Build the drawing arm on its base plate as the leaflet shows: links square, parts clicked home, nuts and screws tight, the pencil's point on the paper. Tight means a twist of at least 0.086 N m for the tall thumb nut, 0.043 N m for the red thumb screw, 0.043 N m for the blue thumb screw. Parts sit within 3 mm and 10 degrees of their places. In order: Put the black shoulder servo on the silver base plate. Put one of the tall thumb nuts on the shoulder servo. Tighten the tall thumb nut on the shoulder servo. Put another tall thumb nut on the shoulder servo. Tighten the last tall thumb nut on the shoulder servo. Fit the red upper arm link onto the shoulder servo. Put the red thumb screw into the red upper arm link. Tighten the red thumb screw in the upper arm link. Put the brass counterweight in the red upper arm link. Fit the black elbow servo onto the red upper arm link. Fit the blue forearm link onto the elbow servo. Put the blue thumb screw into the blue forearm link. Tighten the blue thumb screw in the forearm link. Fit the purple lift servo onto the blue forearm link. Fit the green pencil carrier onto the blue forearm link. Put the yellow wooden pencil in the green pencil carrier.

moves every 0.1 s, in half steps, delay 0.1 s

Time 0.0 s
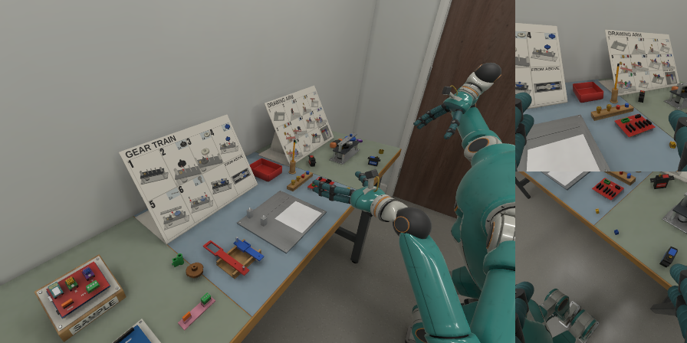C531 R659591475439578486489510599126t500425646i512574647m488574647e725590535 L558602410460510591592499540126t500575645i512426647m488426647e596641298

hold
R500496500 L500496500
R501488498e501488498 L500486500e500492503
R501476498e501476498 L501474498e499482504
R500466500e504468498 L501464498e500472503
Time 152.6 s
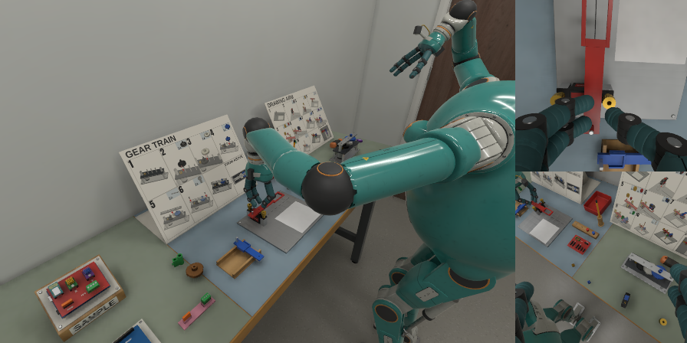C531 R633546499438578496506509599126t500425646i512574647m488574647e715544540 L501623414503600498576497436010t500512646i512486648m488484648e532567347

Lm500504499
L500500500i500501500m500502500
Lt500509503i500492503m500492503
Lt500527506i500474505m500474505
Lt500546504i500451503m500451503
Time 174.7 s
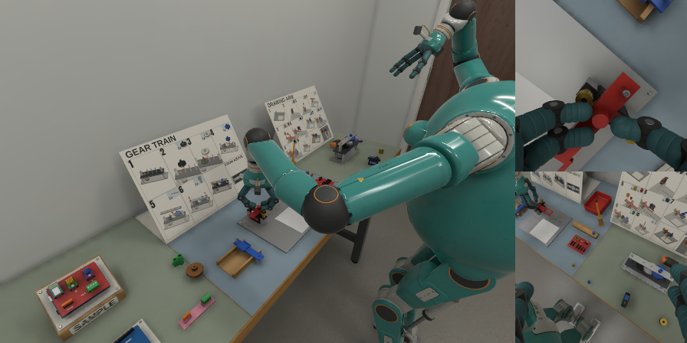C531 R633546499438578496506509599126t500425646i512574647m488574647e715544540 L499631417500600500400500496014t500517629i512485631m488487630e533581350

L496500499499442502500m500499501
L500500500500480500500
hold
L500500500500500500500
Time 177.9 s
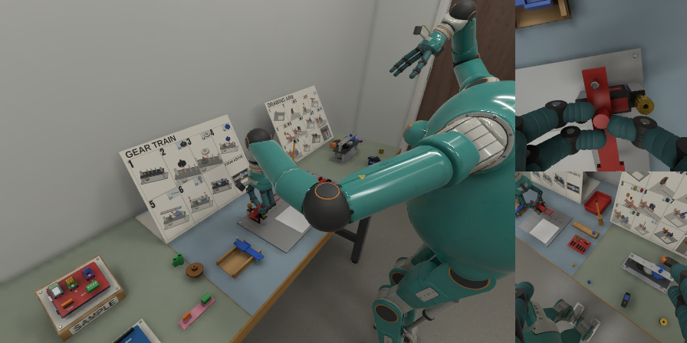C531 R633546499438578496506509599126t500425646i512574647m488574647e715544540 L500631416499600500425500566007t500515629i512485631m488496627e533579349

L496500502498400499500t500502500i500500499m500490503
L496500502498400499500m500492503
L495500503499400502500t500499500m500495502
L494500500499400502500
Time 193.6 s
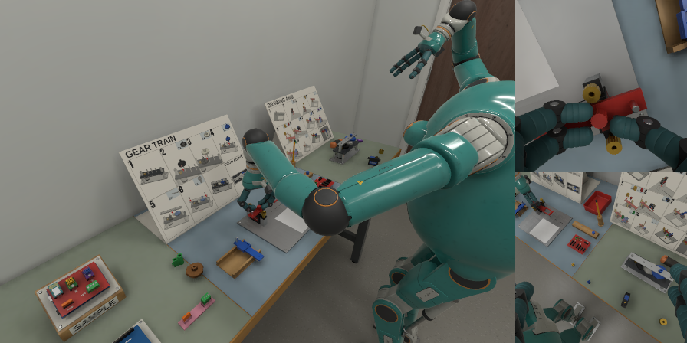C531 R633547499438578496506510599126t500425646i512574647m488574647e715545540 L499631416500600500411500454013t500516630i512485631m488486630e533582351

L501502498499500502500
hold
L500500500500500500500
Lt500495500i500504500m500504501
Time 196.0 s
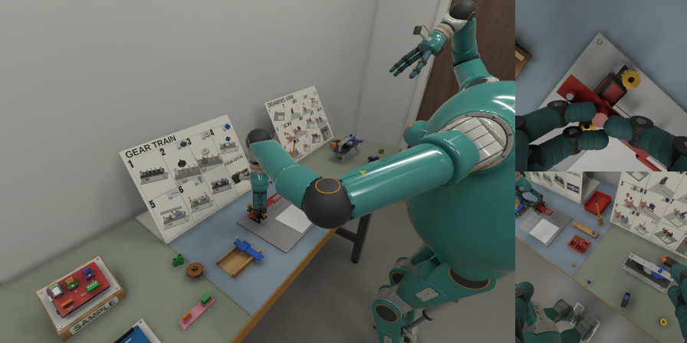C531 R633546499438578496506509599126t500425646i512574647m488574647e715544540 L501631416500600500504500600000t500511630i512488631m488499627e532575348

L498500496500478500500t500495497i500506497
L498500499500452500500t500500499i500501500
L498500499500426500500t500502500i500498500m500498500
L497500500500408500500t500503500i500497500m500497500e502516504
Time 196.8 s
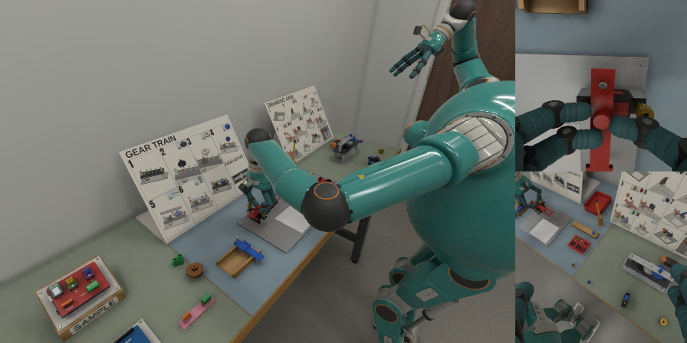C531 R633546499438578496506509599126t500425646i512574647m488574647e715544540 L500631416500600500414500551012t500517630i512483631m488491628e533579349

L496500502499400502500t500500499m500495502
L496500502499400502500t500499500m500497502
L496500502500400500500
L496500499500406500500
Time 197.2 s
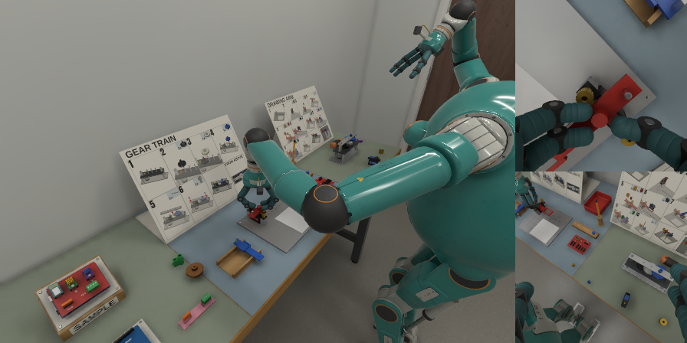C531 R633546499438578496506509599126t500425646i512574647m488574647e715544540 L499631417500600500401500487014t500517629i512484631m488486630e533580350

L497500497500442500500
L498500499500480500500m500499500
hold
hold
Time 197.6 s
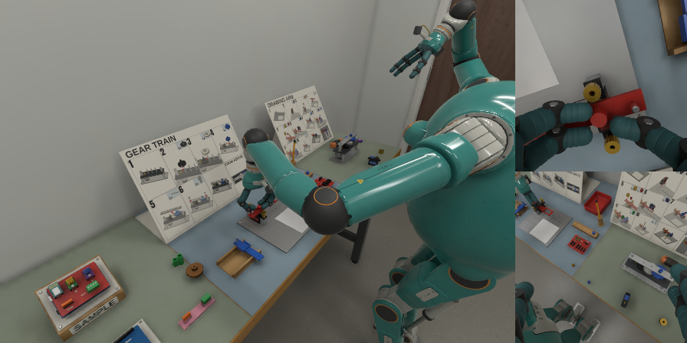C531 R633546499438578496506509599126t500425646i512574647m488574647e715544540 L498631416500600500412500453014t500516629i512484631m488485630e533581350

Lt500496500i500504500m500504500
L500500500500502500500t500495500i500505500m500505500
L500500500500504500500i500505500
Lt500496500i500500499m500505500
L500500500500502500500t500502500i500499499m500505500
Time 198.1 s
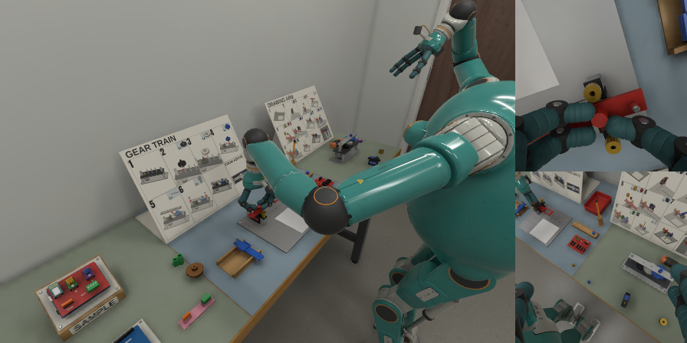C531 R633546499438578496506509599126t500425646i512574647m488574647e715544540 L499631416500600500411500454007t500512629i512487631m488489630e533581350

L500500500500510500500t500502500m500505500
L502500501500548500500t500500499i500501500m500500499
L504500501500588500500t500495498i500504499m500501499
L506500500500606500500t500492496i500507497m500503497
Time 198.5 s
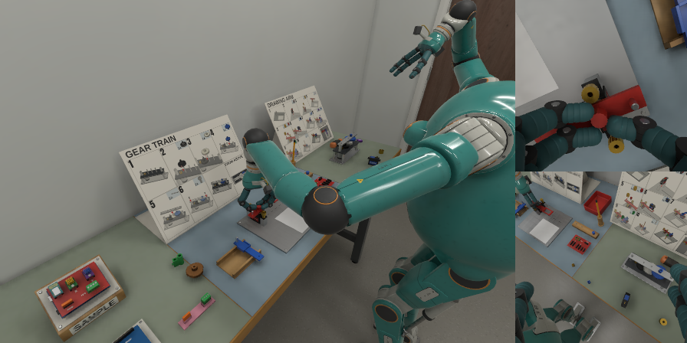C531 R633546499438578496506509599126t500425646i512574647m488574647e715544540 L499631417500600500402500478006t500513629i512486631m488493630e533580350

L506500500501608498500t500490494i500509495m500506496
L506500500501608498500i500508496
L507500498501608498500i500509495m500504498e502496494
L507500495500608500500t500491495m500502500
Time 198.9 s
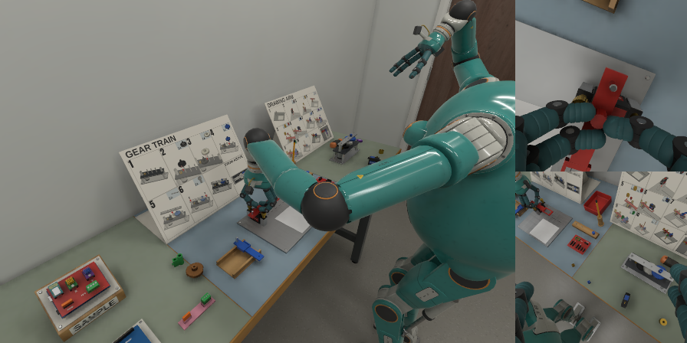C531 R633546499438578496506509599126t500425646i512574647m488574647e715544540 L500631417500600500418500557001t500510629i512487631m488498626e533578349

L505500494500610500500
L505500491501610498500
L504500490501600498500i500510495
L502502491500562500500
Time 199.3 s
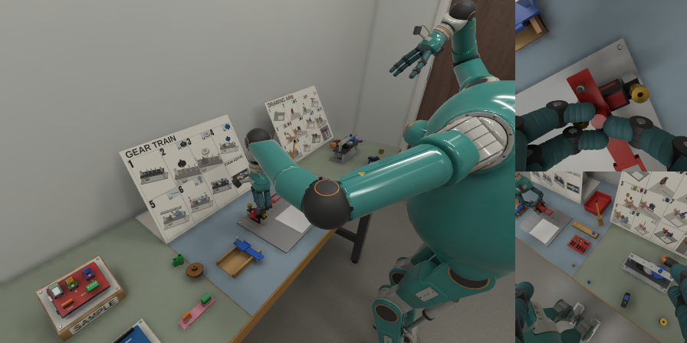C531 R633546499438578496506510599126t500425646i512574647m488574647e715544540 L500631416500600500476500597000t500510629i512487631m488499627e533576348

L502502494500522500500
hold
hold
L501502496500478500500t500493496i500507497
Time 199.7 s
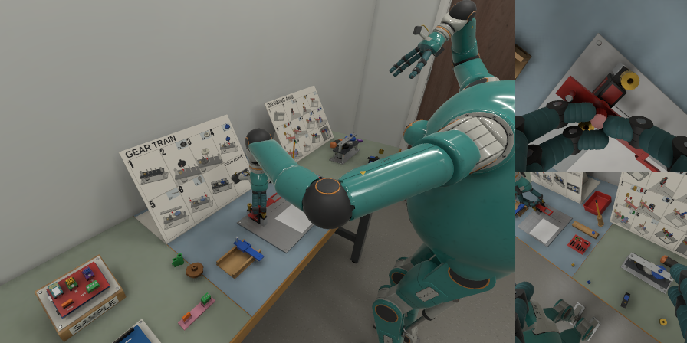C531 R633546499438578496506510599126t500425646i512574647m488574647e715544540 L501631416500600500504500600000t500510629i512487631m488499627e533576348

L501500496499452502500t500497499i500503499
L500500497497428500500t500501500i500499500m500499500
L500502500498408499500t500502500i500497500m500498500
L497502500500398500500t500503499i500496500m500496500
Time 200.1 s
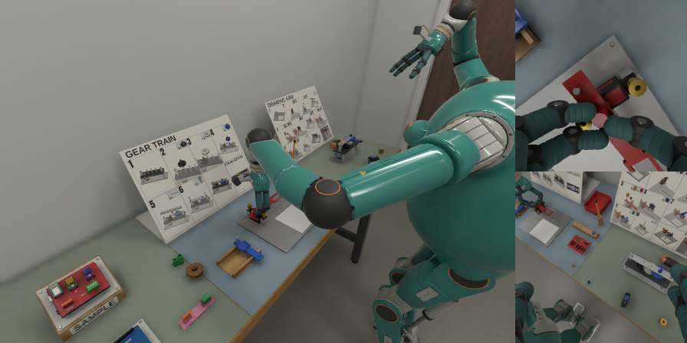C531 R633546499438578496506510599126t500425646i512574647m488574647e715544540 L501631416500600500474500596001t500511630i512488631m488499627e533576348

L496500502499398502500t500504499i500495500m500495500
L496500502499398502500t500504500i500498500m500490502
L495500503500400500500t500503500i500501500m500490503e502518507
L496502502500400500500t500501501m500492503
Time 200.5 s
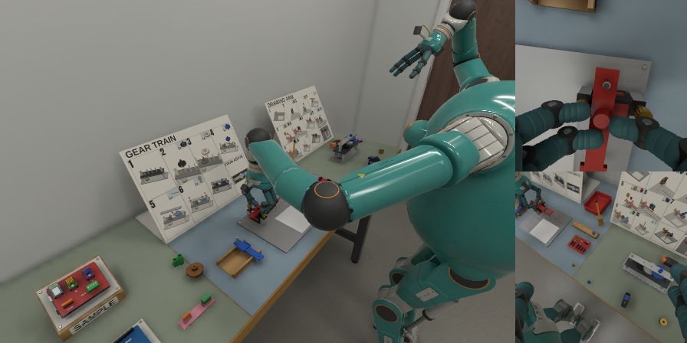C531 R633546499438578496506509599126t500425646i512574647m488574647e715544540 L500631416500600500414500551010t500516629i512483631m488494627e533578349

L494502500498400499500
L494500500500400500500t500499500
L496498499499406502500m500499501
L498500499499442502500m500499501
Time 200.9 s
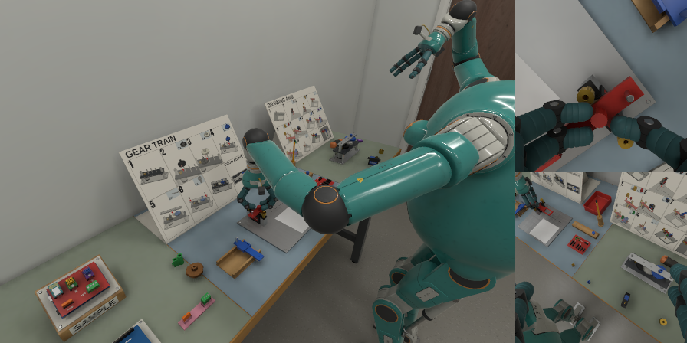C531 R633546499438578496506509599126t500425646i512574647m488574647e715544540 L499631417500600500405500469014t500516630i512485631m488486630e533581350

L499500502500480500500
hold
L500500500
Lt500496500i500505500m500504500
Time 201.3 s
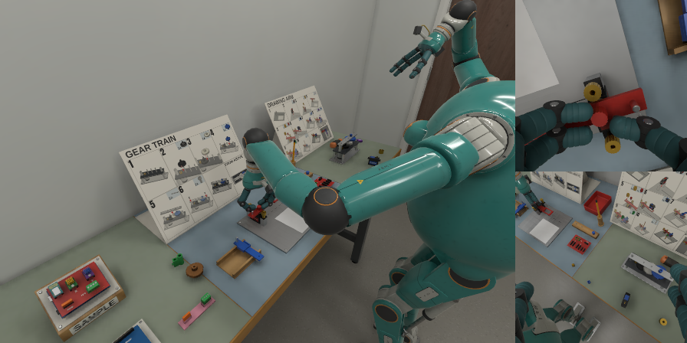C531 R633546499438578496506509599126t500425646i512574647m488574647e715544540 L498631417500600500412500453014t500516629i512485631m488486631e533582351

Lt500495500m500505500
L500500500500502500500i500505500m500505500
Lt500496500i500500499m500505500
L498502499500502500500t500502500m500505500
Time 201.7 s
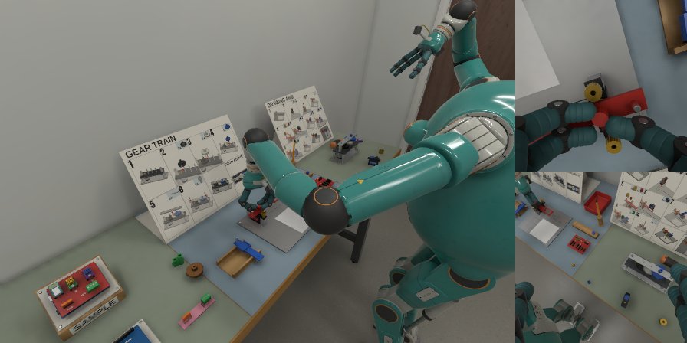C531 R633546499438578496506509599126t500425646i512574647m488574647e715544540 L499631417500600500411500454006t500512630i512487632m488491631e533582351

L498502499500504500500t500502500m500505500
L500500500500510500500t500498498i500505498m500502498
L503500500500546500500t500493496i500508497m500503497
L504500501500588500500t500490494i500511495m500505495
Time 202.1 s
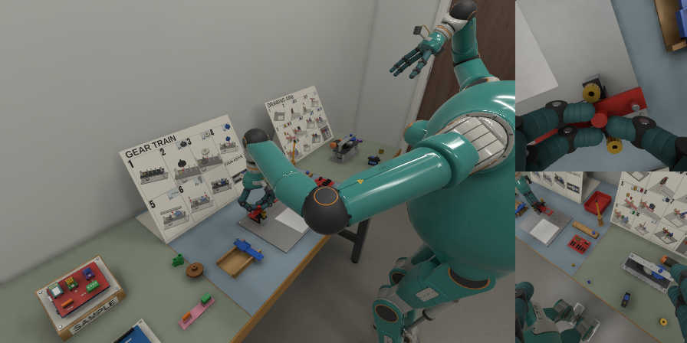C531 R633546499438578496506509599126t500425646i512574647m488574647e715544540 L499631417500600500408500462004t500512629i512487631m488495630e533582351

L506500500501606498500t500494497i500508497m500502498
L506500500501608498500t500494496i500509496m500501499
L505500497500608500500t500493495
L507500495500610500500t500492495i500510495m500501500
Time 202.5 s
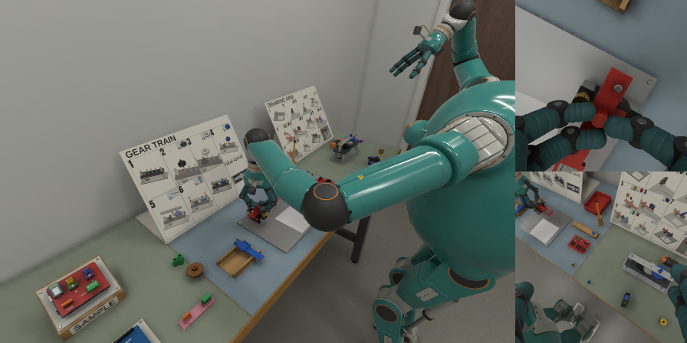C531 R633546499438578496506509599126t500425646i512574647m488574647e715544540 L500631417500600500412500548001t500511629i512487631m488498627e533578350

L505500494501610498500
L504500493501608498500t500490494i500511494m500502499
L502500491500608500500
L502500491500602500500
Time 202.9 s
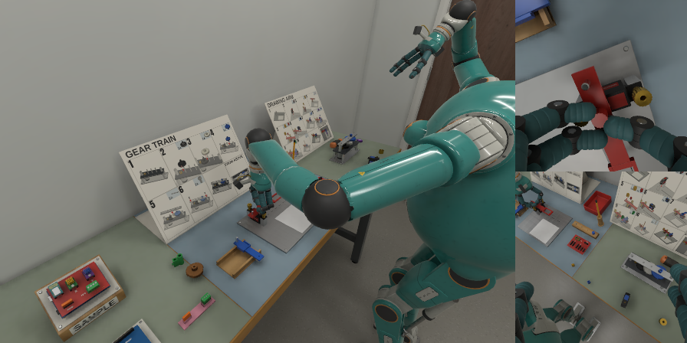C531 R633546499438578496506509599126t500425646i512574647m488574647e715544540 L501631416500600500466500594001t500511629i512488631m488499627e533576349

L501500493501564498500m500501500
hold
L500500494500502500500
hold
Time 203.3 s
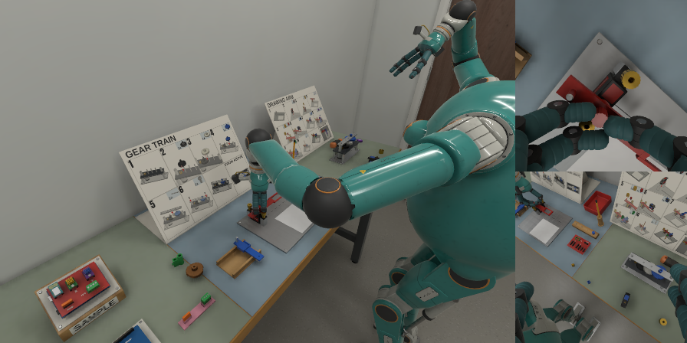C531 R633546499438578496506509599126t500425646i512574647m488574647e715544540 L501631416500600500504500600000t500511629i512488631m488499627e533575348

L498500496500496500500t500493496i500509496
L498500496500478500500t500497499i500503499
L500500497499454502500t500501500i500499500m500499500e502512501
L498500499499428502500t500502500i500497500m500497500
L496502502500408500500t500503499i500496500m500496500
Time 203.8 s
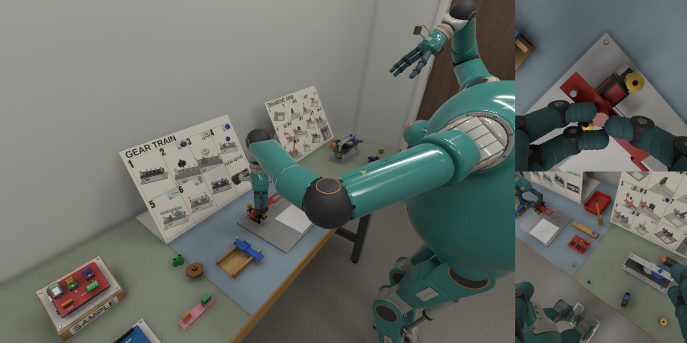C531 R633546499438578496506510599126t500425646i512574647m488574647e715544540 L501631416500600500482500598002t500512630i512488631m488499627e533577348

L496500502500398500500t500504499i500495500m500495500
L497502503498398499500t500504499i500498499m500490502
L496500505498400499500t500503500i500500499m500490503
L495500503499400502500t500501500m500492503
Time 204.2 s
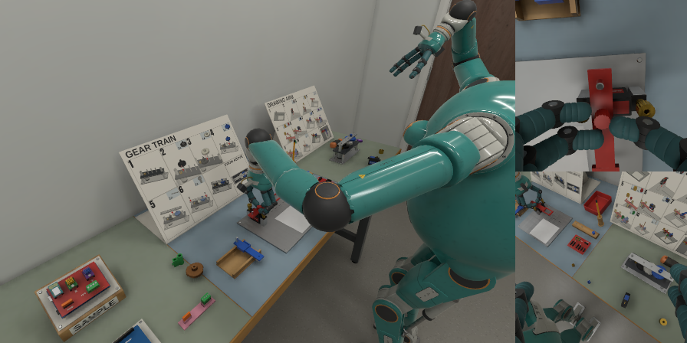C531 R633546499438578496506509599126t500425646i512574647m488574647e715544540 L500631416500600500419500559012t500517629i512484631m488492628e533579349

L494500500499398502500t500499501i500501500
L496500502500400500500
L494500500500400500500m500499501
L496500499499406502500m500499501
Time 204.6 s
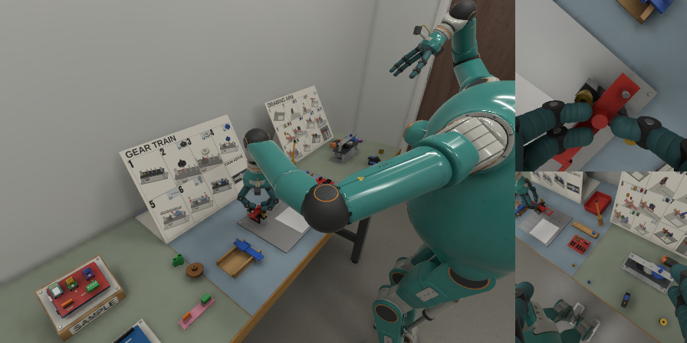C531 R633546499438578496506509599126t500425646i512574647m488574647e715544540 L499631417500600500401500487014t500516630i512485631m488486630e533580350

L498500499499442502500
L500500500500480500500
hold
hold
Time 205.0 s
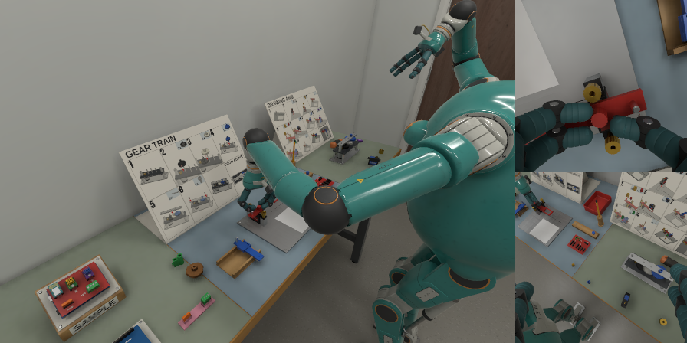C531 R633546499438578496506509599126t500425646i512574647m488574647e715544540 L498631416500600500412500453014t500516630i512485631m488486631e533581350

L500500500500502500500t500495500i500504500m500504500
Li500505500m500505500
L500500500500502500500t500495500i500505500m500505500
L500500500500504500500t500496500i500500499m500505500
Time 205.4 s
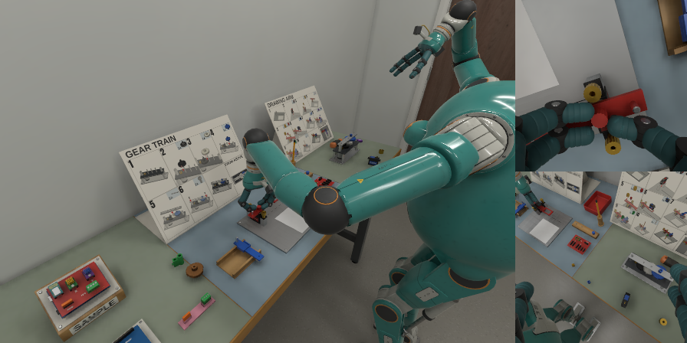C531 R633546499438578496506509599126t500425646i512574647m488574647e715544540 L499631416500600500411500454008t500513630i512487631m488488631e533581350

Lt500501499m500505500
L500500500500510500500i500500499m500505500
L502500501500548500500t500498498i500504499m500501499
L504500501500586500500t500494497i500506498m500502498
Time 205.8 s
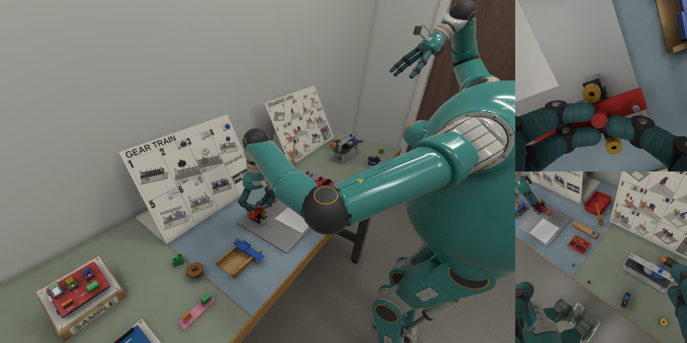C531 R633546499438578496506509599126t500425646i512574647m488574647e715544540 L499631416500600500407500462005t500513629i512486631m488494631e533581350

L506500500501604498500t500492496i500508497m500503497
L506500500501608498500t500492495i500508496m500504497
L507500498500610500500t500491494i500509495e501496496
L505500497500610500500m500502498
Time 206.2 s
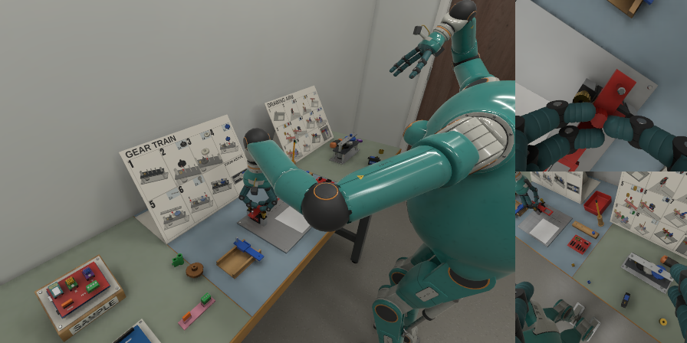C531 R633546499438578496506509599126t500425646i512574647m488574647e715544540 L500631417500600500408500538001t500511629i512487631m488497628e533579350

L505500494501610498500t500490494i500511495m500502499
L504500493501608498500
L504500493500608500500
L502500491500602500500
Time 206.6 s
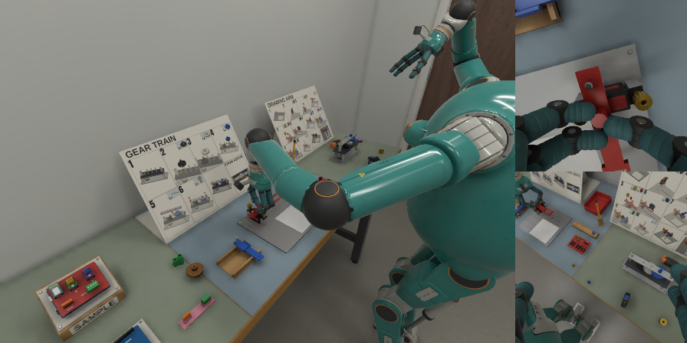C531 R633546499438578496506509599126t500425646i512574647m488574647e715544540 L500631416500600500456500590000t500510629i512487631m488499626e533577349

L501502493501564498500
L500502494500522500500
hold
hold
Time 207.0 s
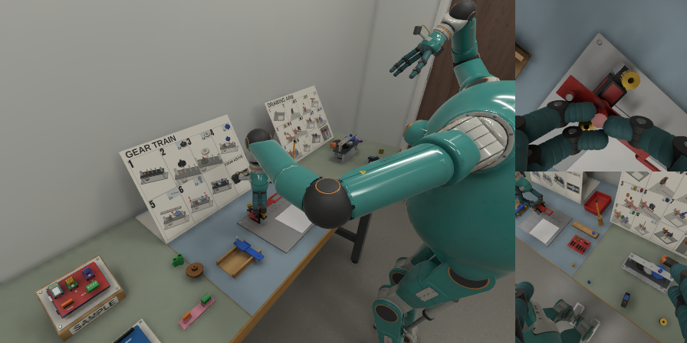C531 R633546499438578496506510599126t500425646i512574647m488574647e715544540 L501631416500600500505500600000t500511629i512488631m488499627e533575348

L501500496500476500500t500495497i500506497
L500500497500452500500t500500501i500501500
L498500499500428500500t500502500i500498500m500498500
L497502500500408500500t500503500i500497500m500497500
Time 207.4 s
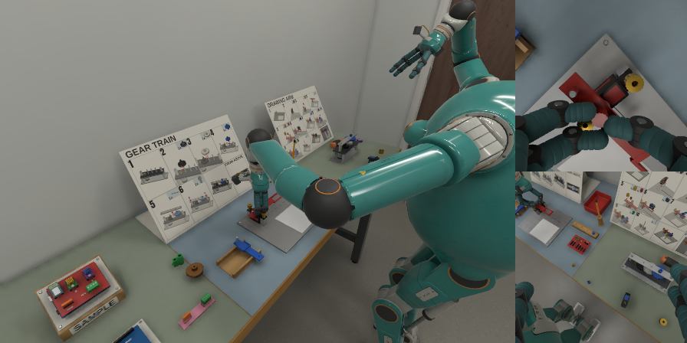C531 R633546499438578496506510599126t500425646i512574647m488574647e715544540 L501631416500600500481500598001t500511630i512488631m488499626e533576348

L496502502498398499500t500504499i500495500m500495500
L496500502497398500500t500504500m500491502
L495500503499400502500t500503500i500499500m500490503
L496500505500400500500i500501499m500492503e500516506
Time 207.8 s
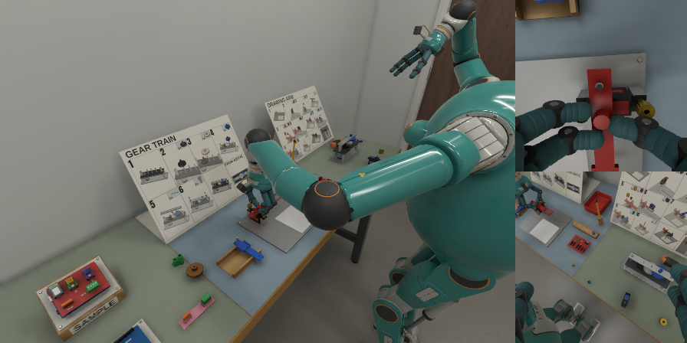C531 R633546499438578496506509599126t500425646i512574647m488574647e715544540 L500631416500600500419500559011t500516630i512483631m488493627e533578349

L496500502500400500500t500500499m500495502
L496500499499400502500
L494500500499400502500t500499500m500498501
L497502500500406500500
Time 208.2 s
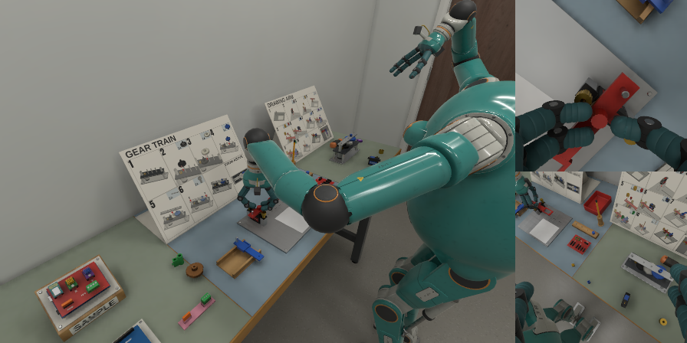C531 R633546499438578496506509599126t500425646i512574647m488574647e715544540 L499631417500600500401500487014t500517629i512484631m488486630e533580350

L497500500500442500500
L498498499500480500500
hold
L500500500
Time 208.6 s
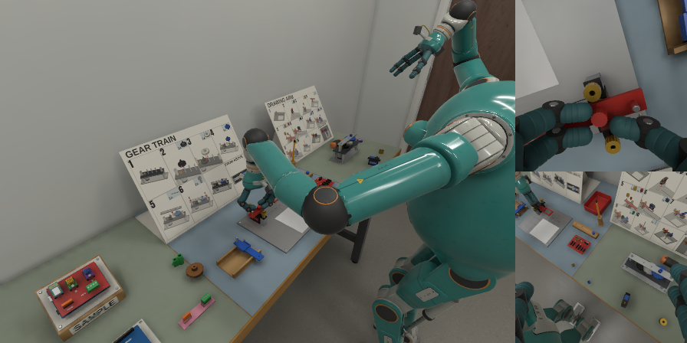C531 R633546499438578496506509599126t500425646i512574647m488574647e715544540 L498631416500600500412500453014t500516630i512484631m488485630e533581350

Lt500496500i500504500m500504500
Lt500495500i500505500m500505500
L500500500500502500500t500495500i500505500
Lt500496500i500500499m500505500
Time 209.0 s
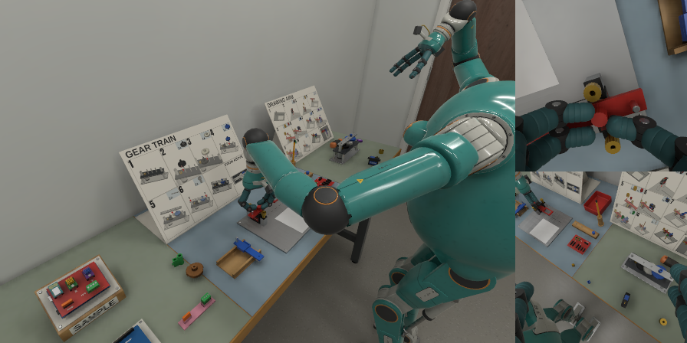C531 R633546499438578496506509599126t500425646i512574647m488574647e715544540 L498631417500600500412500453008t500512630i512487631m488489630e533581350

L500502500500502500500t500501499i500499499m500505500
L500502500500504500500t500502499m500505500
L500500500500510500500t500499499i500502500m500500499
L503500500500548500500t500495497i500505498m500502498
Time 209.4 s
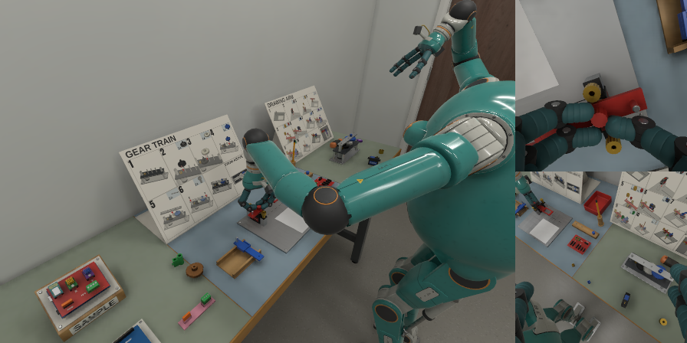C531 R633546499438578496506509599126t500425646i512574647m488574647e715544540 L498631417500600500410500457005t500512629i512486630m488494630e533581350

L504500501500588500500t500494497i500506498
L504500501500604500500i500504498
L506500500501608498500t500495497i500505497
L507500498501610498500t500494497i500506497m500502499
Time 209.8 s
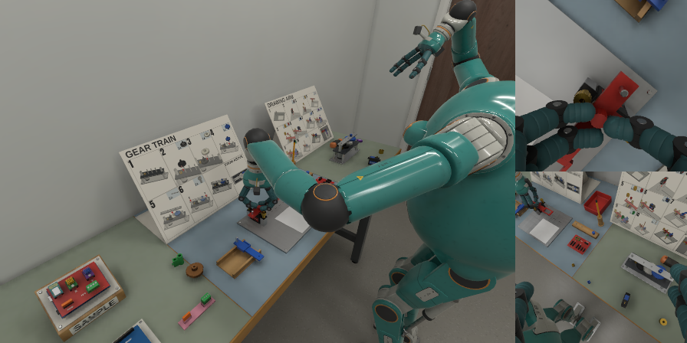C531 R633546499438578496506509599126t500425646i512574647m488574647e715544540 L499631417500600500402500519003t500511629i512487631m488495629e533579350

L507500495500610500500t500493496i500507496
L505500494500608500500t500492495i500508496m500503498
L505500494501608498500t500491495m500503498e502496494
L505500491501608498500
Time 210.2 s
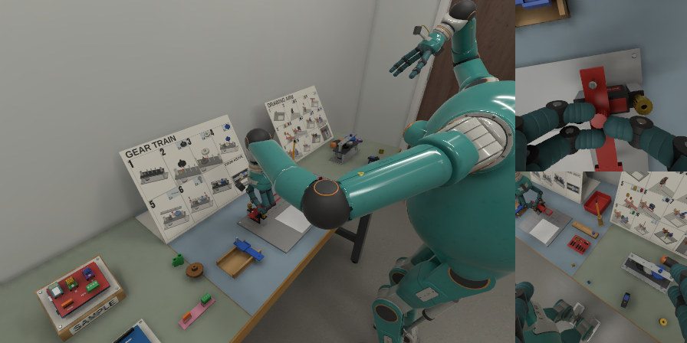C531 R633546499438578496506510599126t500425646i512574647m488574647e715544540 L500631417500600500447500585001t500510629i512487631m488497627e532577349

L502500491500602500500t500490494i500510495m500502499
L502500491500564500500
hold
Lm500501500
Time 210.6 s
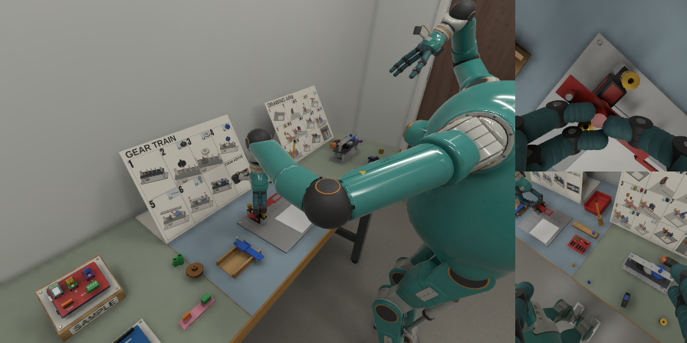C531 R633546499438578496506510599126t500425646i512574647m488574647e715544540 L501631416500600500504500600000t500510629i512487631m488499626e533576348

hold
L500502494500496500500t500493495i500508496
L500500494500478500500t500497499i500503499
L500500497497454500500t500501500i500499500m500499500
L498500499497428500500t500502500i500497500m500497500
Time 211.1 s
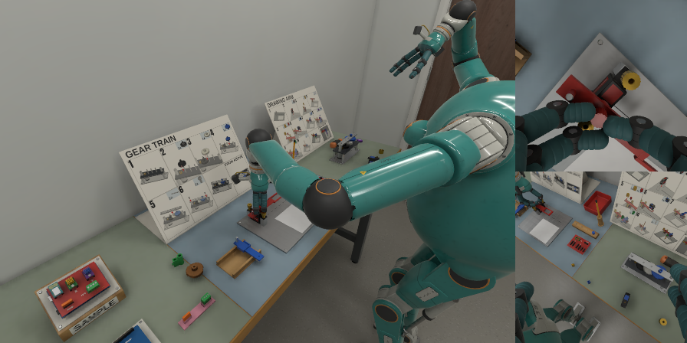C531 R633546499438578496506510599126t500425646i512574647m488574647e715544540 L501631416500600501498499600000t500511629i512487631m488499627e533576348

L497502500500408500500t500503499i500496500m500496500
L496502502500398500500t500504499i500495500m500495500
L496500502499398502500i500498500m500496500
L497500503499400502500t500503500i500501500
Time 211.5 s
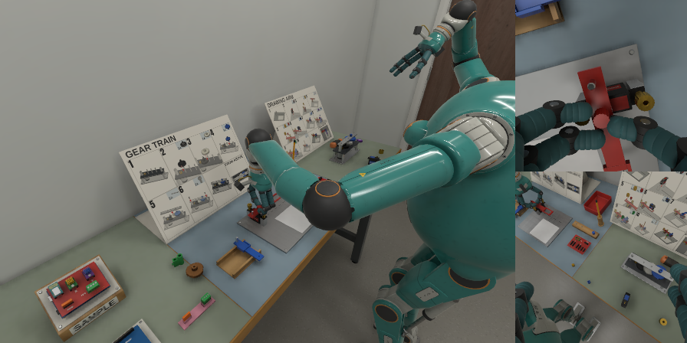C531 R633546499438578496506509599126t500425646i512574647m488574647e715544540 L500631416500600500439500579007t500514629i512484631m488496627e533577349

L496500505500400500500t500501501m500494502
L495500503500400500500m500493503
L494500500498400499500m500493503e502516507
L496500499498400499500
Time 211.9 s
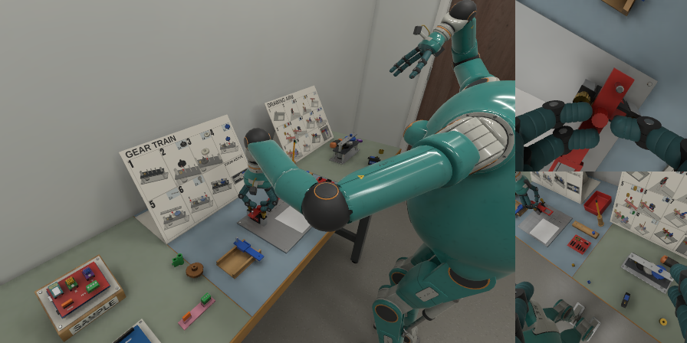C531 R633546499438578496506509599126t500425646i512574647m488574647e715544540 L499631417500600500401500516012t500517630i512485631m488490628e533579350

L496502499499406502500
L497500497499442502500m500498501
L500500500500480500500m500499501
hold
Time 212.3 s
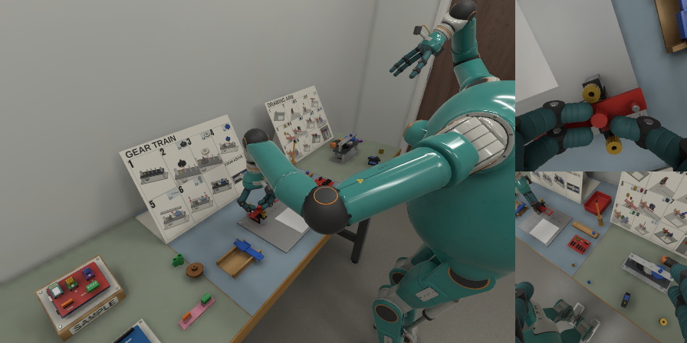C531 R633546499438578496506509599126t500425646i512574647m488574647e715544540 L498631416500600500411500454014t500516630i512485631m488486630e533581350

hold
Lt500495500i500505500m500504500
L500500500500502500500m500505500
Lt500495500i500505500m500505500
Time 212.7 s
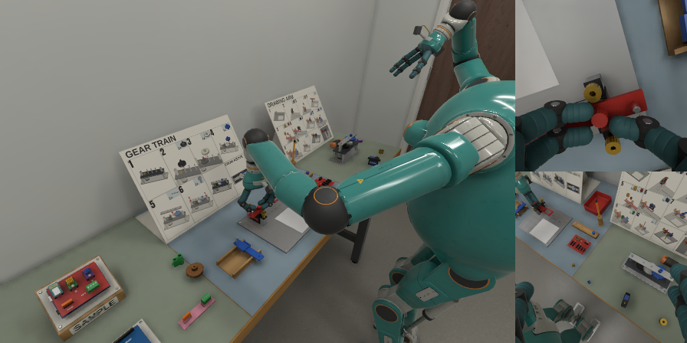C531 R633546499438578496506509599126t500425646i512574647m488574647e715544540 L499631416500600500412500453011t500514630i512487631m488487631e533581351

L500500500500502500500t500496499i500500499m500505500
L500500500500504500500t500501499m500505500
L500500500500510500500m500505500
L502500501500548500500t500499499i500503499m500501499
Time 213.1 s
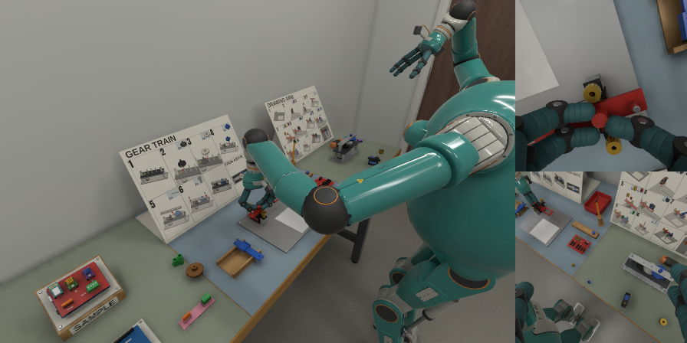C531 R633546499438578496506509599126t500425646i512574647m488574647e715544540 L499631416500600500410500457006t500513629i512487631m488493631e533581351

L504500501500588500500t500494497i500506498m500502498
L506500500501604498500t500492496i500508497m500503497
L504500498501608498500t500492495i500508496m500504497
L505500497501610498500t500491494i500509495m500504497
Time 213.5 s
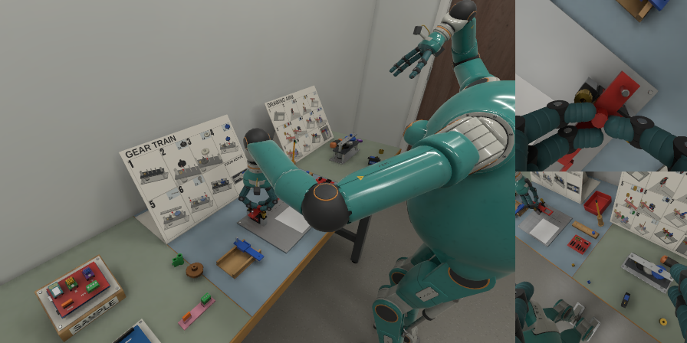C531 R633546499438578496506509599126t500425646i512574647m488574647e715544540 L499631417500600500402500518002t500511629i512487631m488496629e533579350

L505500497500610500500i500510495
L505500494502610501500t500490494i500511495m500502499
L504500493503608500500
L502500491501608498500
